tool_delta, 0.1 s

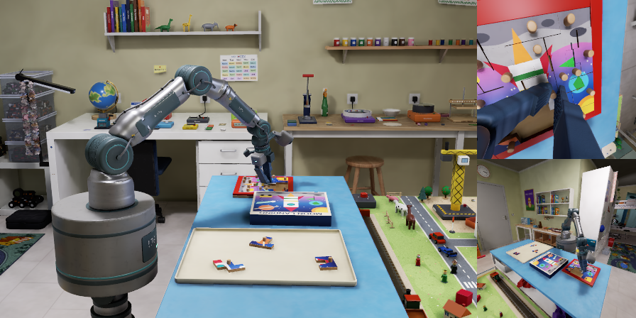R 117 643 2239, 16 95 25, 56 -30 77, 10. Base. Camera 1475, 0 24 97, 100 1 0

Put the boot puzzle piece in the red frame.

R500500501500500500505
